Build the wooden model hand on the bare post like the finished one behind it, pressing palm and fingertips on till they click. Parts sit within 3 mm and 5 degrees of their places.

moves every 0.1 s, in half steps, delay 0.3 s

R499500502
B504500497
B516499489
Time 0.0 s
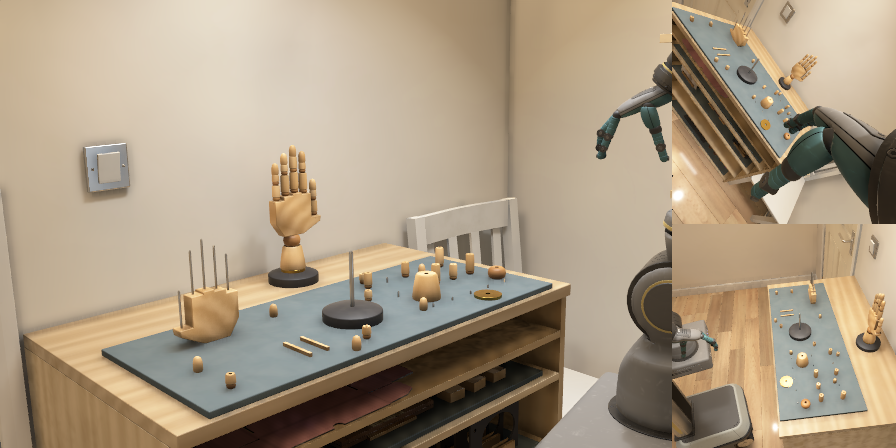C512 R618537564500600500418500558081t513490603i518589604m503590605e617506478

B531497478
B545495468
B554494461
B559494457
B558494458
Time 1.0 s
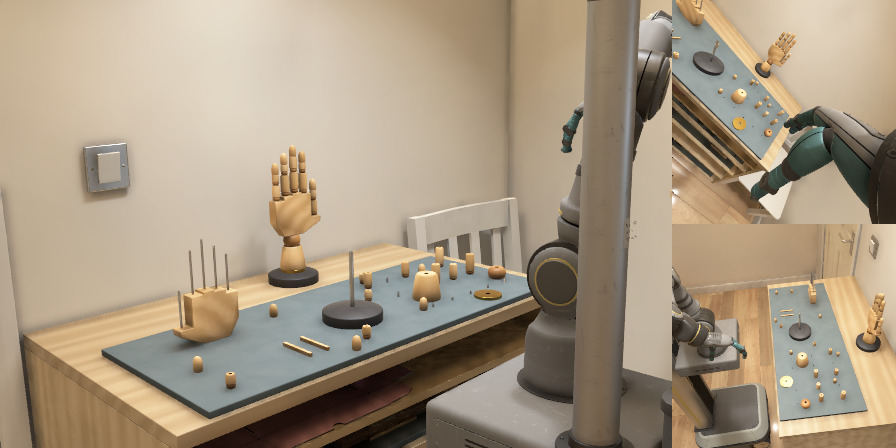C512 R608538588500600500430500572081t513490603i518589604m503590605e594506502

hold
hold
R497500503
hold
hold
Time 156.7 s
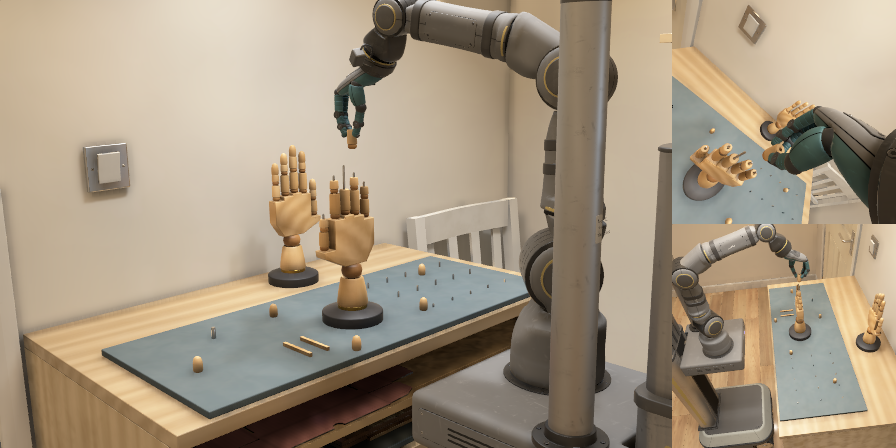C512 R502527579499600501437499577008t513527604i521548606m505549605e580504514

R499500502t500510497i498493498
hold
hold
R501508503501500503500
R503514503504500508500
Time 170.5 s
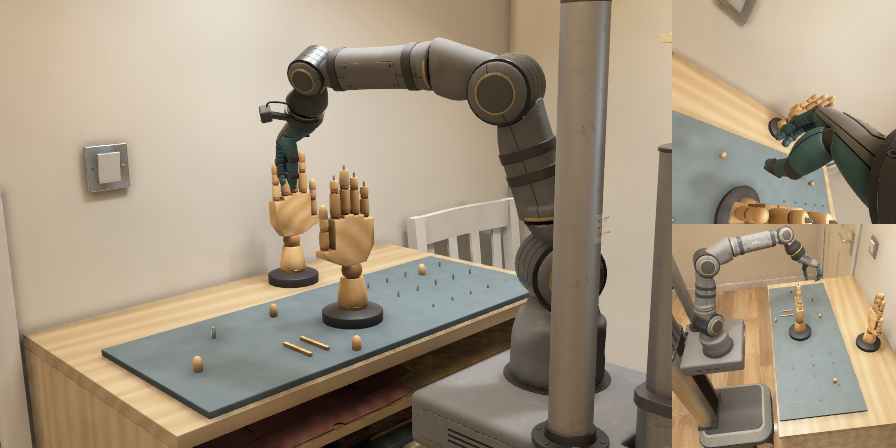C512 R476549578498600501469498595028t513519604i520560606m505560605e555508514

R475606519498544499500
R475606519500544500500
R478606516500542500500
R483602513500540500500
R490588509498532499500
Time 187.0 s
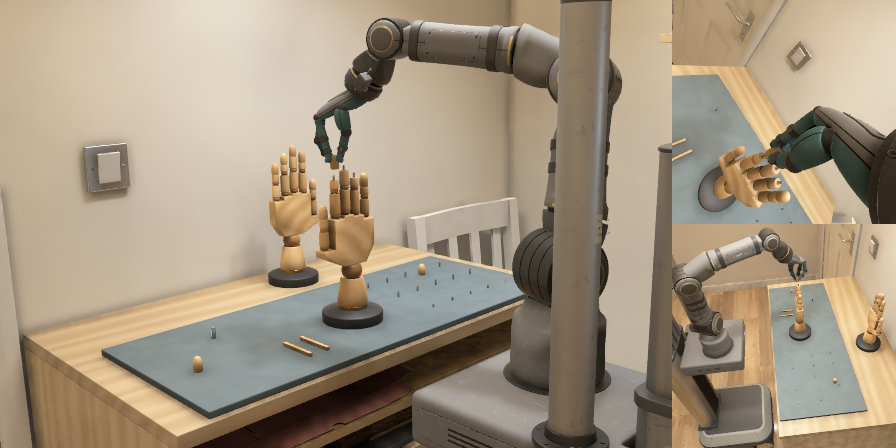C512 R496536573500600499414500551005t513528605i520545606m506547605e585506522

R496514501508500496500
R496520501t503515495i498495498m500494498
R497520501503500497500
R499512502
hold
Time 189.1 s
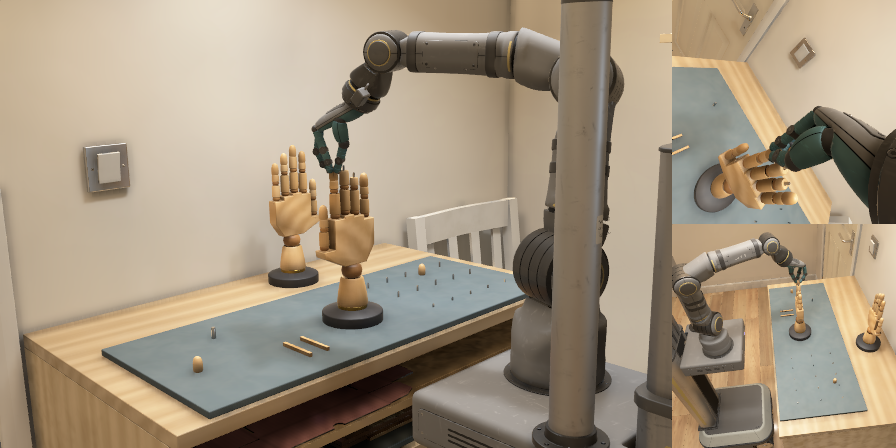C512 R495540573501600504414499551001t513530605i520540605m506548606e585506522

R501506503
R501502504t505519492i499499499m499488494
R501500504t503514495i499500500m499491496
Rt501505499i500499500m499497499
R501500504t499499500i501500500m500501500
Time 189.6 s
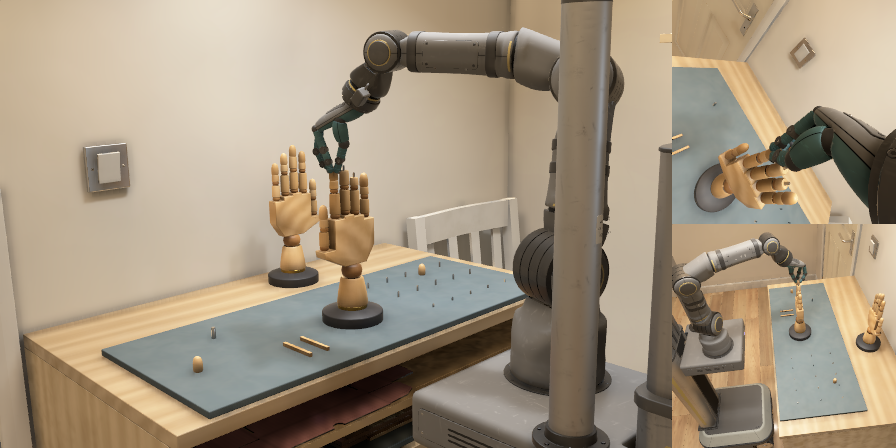C512 R495540573501600504414499551001t513530605i520539605m506549606e585506522

R501500504t499498500i500501500
Rt499498500i500502501m500502500
Rt500498500i500504501m500503500
Rt500495500i500509501m500506500
Rt500493499i501517500m500505499
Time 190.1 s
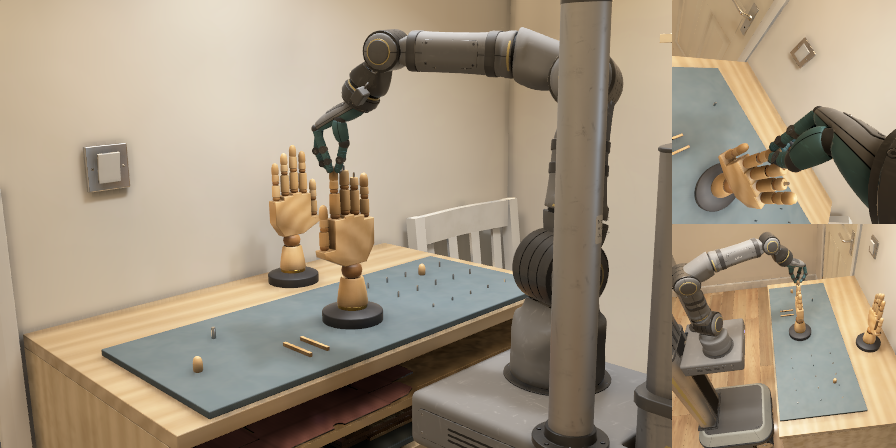C512 R495540573502600503414500551004t513528605i520540605m506550606e585506521

Rt500496500i501519499m500503499
Rt500500499i500518496m500500499
Rt500502500i500505499
Ri500498501
Ri500495502
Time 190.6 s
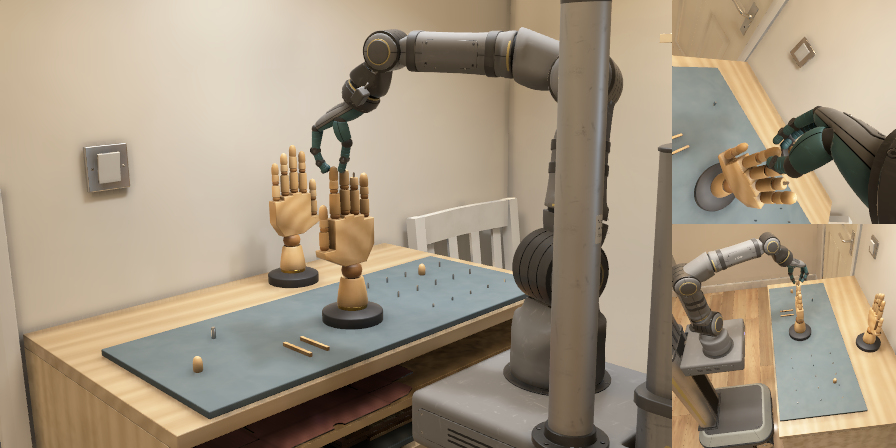C512 R495540573502600503414500551020t512522605i520555605m506555606e585506521

Ri500496501
R500498500
R504492499497500503500
R506486500494500504500t500502500i500497500m500497500
R506486502t500505500i500494500m500495500
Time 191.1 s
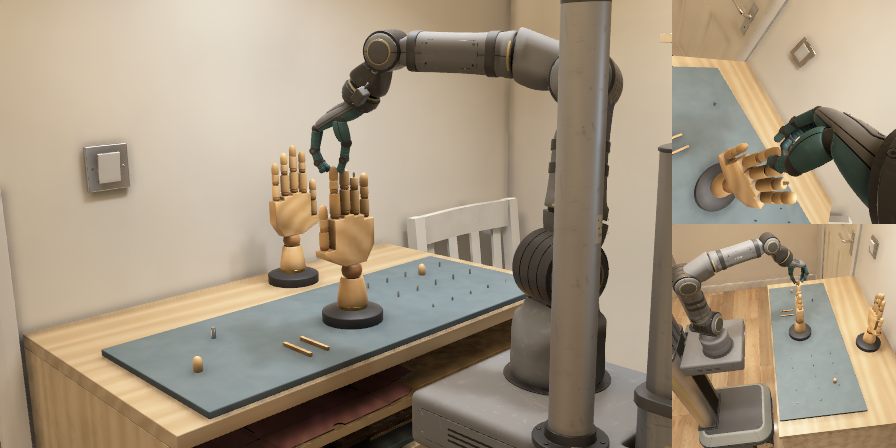C512 R495540573502600503414500551018t512524604i520555606m506555605e585506521

R504488501i500494500m500495500
R502492501498500499500t500505500i500494500m500495500
Rt500505500i500494500m500495500e502500507
R499502502i500494500m500495500
R499504502t500505500i500494499m500494500
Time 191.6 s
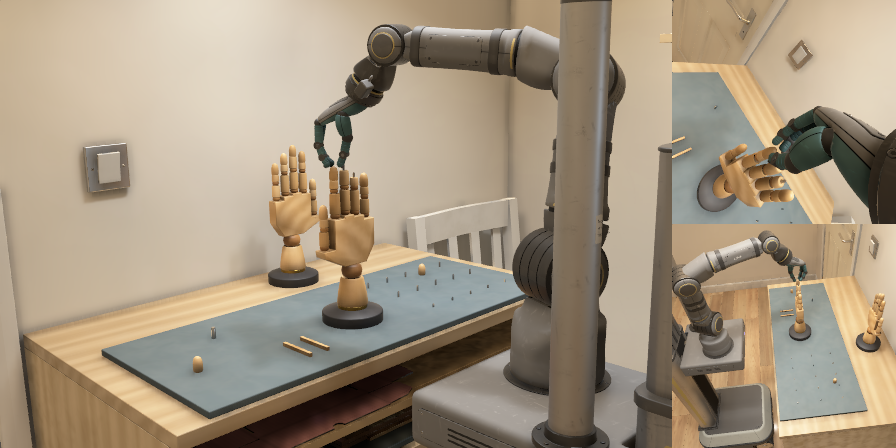C512 R496538572500600501414499551009t513528604i520549606m506550605e586506522

R499508502t500505500
R499512502t500503500m500499500
R499514502t500505498i499497499m500498499
R500516500
R500514500t501509497i498493498m500498500
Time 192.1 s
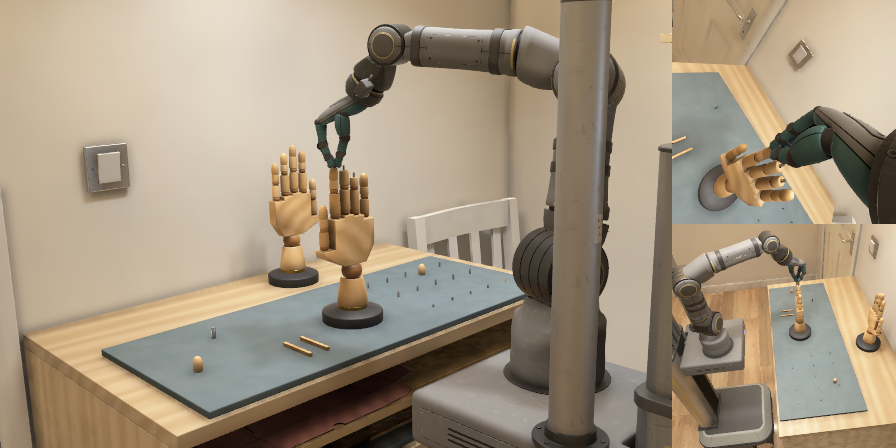C512 R496538573500600500414500551000t513534605i520542605m506542605e586506523

Rt501507498i498494498
R499504502
R500498500t500505498i499496498
Rt500502500i500499500
Rt500499500i500501500m500500499
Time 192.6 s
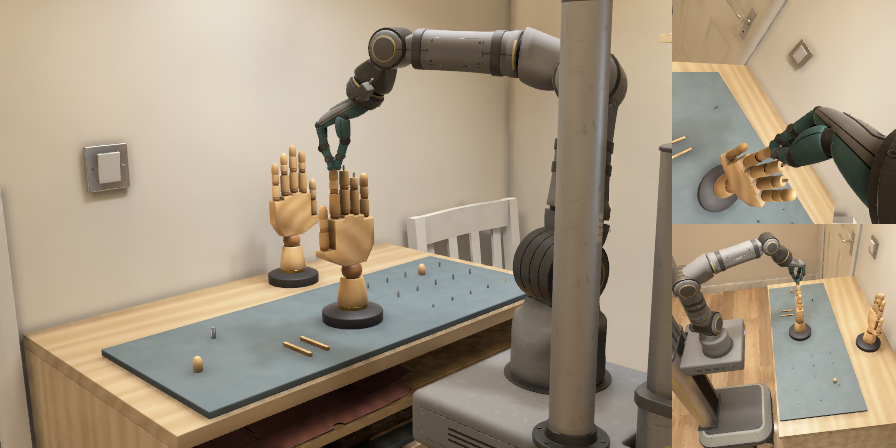C512 R496539573499600501414499551000t513535604i521542606m505539603e587506523

R499500502t500497500i500506501m500504500
Rt500491499i500511500m501511500
Rt499490500i499515500m500514502
R499500502t499493500i499514499m500515502
Ri499505499m500513502
Rt500499500m500504501
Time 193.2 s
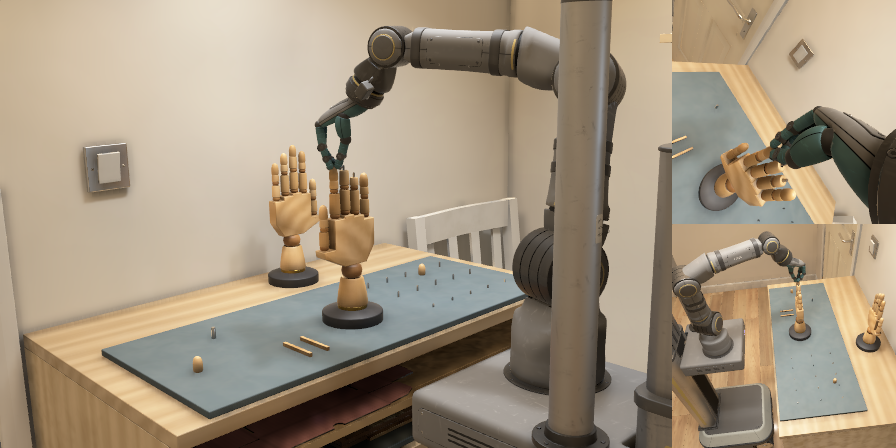C512 R496539572500600500414500551000t513531605i521546606m505543603e586506523

Ri500497500m500499500
R499502502
R499508502m500498500
R499516502t500503500m500497500
Rt500505500i500497500m500495500
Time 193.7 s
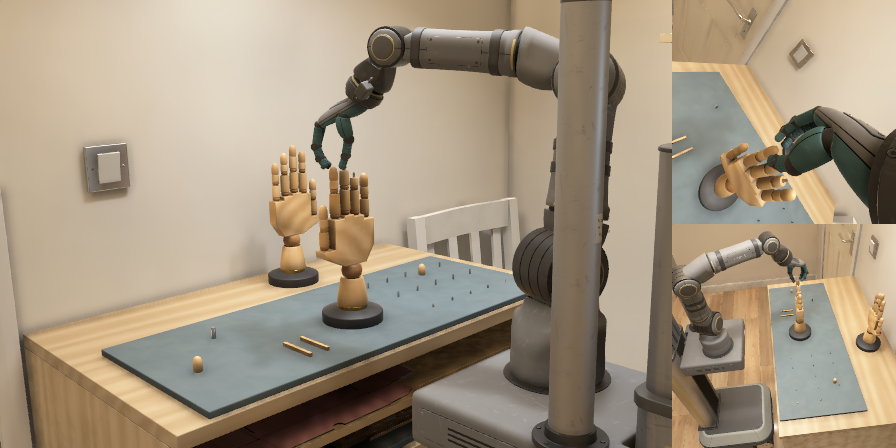C512 R496539572500600500414500551019t513524605i520556605m506557605e586506523

Rt500505500m500495500
Rt500505500i500496500m500495500
R500500500t500505500i500496501m500499500
Rt500505500
Rt500502499i500500499m500497499
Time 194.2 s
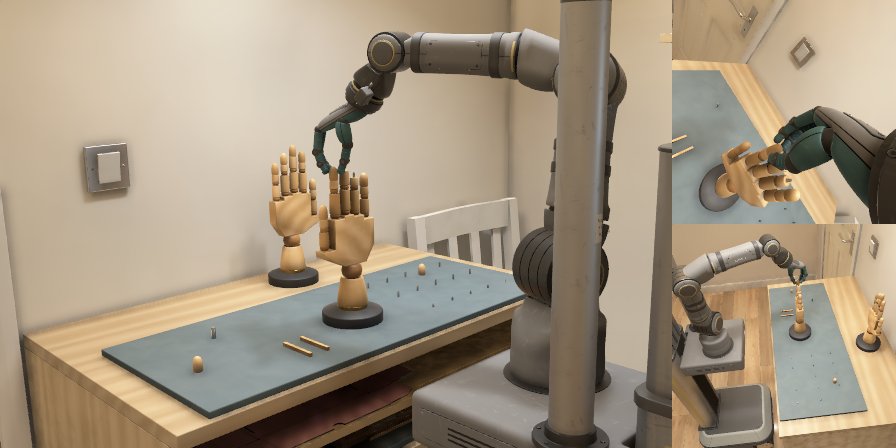C512 R496541573500600500414500551012t513528605i520553605m506552605e587506523

Rt501506497i499498498m500494497
Rt501509496i499496498m499492497
hold
hold
Rm500494498
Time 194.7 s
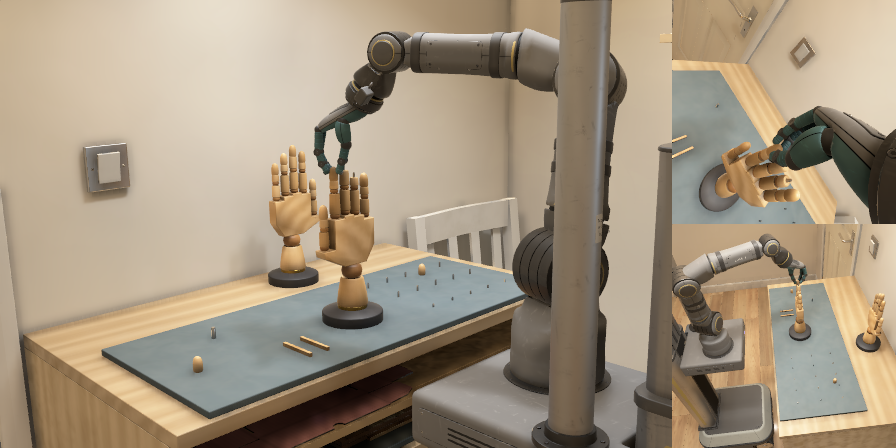C512 R496541572500600500414500551008t513531605i520551605m506551606e587506523

Rt501508498
R501498503t501507498i500498499m500495498
R499496502t501506498
hold
Rt501505498m500496498
Rt501506498m500495498
hold
Rt500507498
Rt500506498m500496498
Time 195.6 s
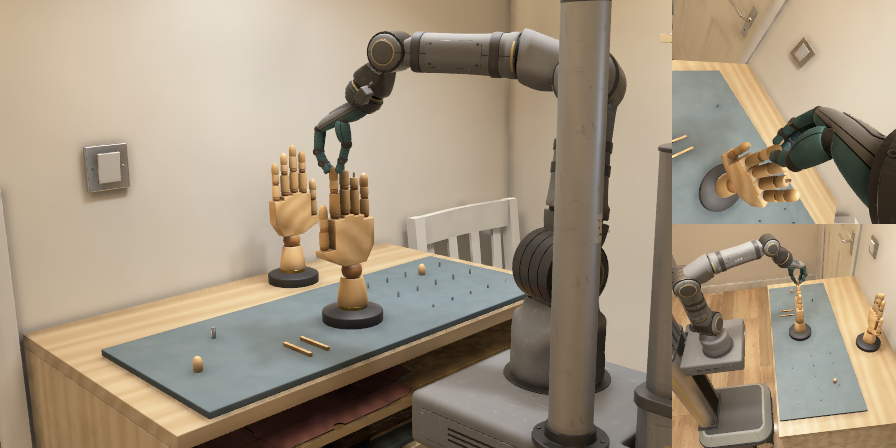C512 R496540573500600500414500551007t513530604i520550605m505550606e587506523

Rt500502500i500499500m500499500
R502500501t500499500i500501500m500501500
Rt500498500i500502500m500502500
R498496499t500498500i500502500m500502500
R490478492t500497500i500503500m500502500
R475462479500502500500t500493500i500506500m500506499
R452466454500504500500t500491500i500508500m500507499
R427484433500504500500i500505500
R418518424500504500500
R417546426500506500500
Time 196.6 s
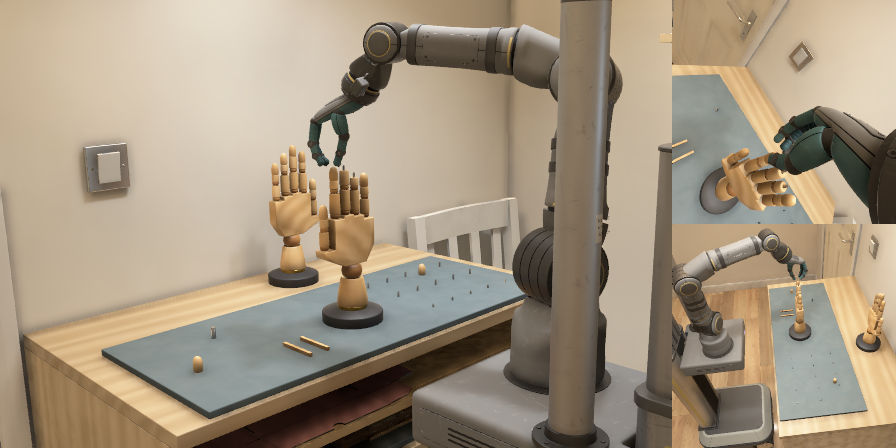C512 R493536570500600500414500552017t512526604i520555605m505555605e585506522

R427572433500506500500t500499500
R434584438500506500500
R438592441499504502500
R437592443499504502500
R439594444499506502500
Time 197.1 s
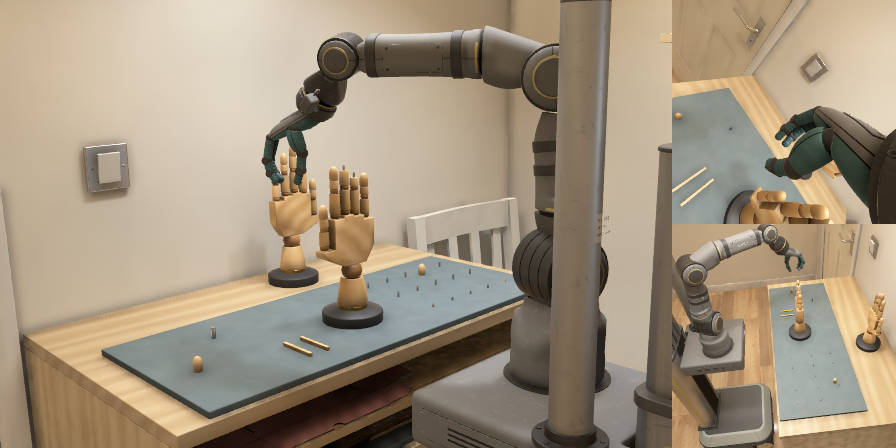C512 R476544554500600501417500555027t512520604i520559605m505560605e574504516

R439592444
R439594442500506500500e429520455
R437592443
R437592443500506500500
R439592444
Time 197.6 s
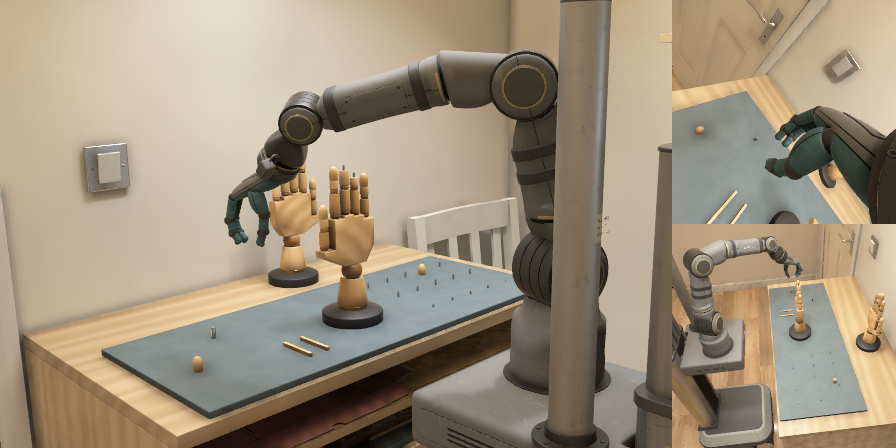C512 R461565540500600501419500559027t512520604i520559605m505560605e561505510

R441592444499506502500
R444590447
R458578461499504502500
R475562479
R492536493
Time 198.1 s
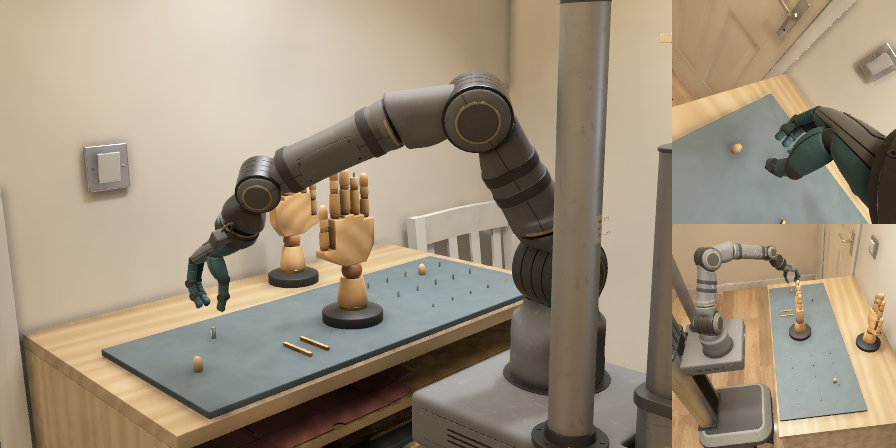C512 R447587527501600501422500562027t512520604i520559605m505560605e544513499

R498516499
hold
hold
hold
R503514505
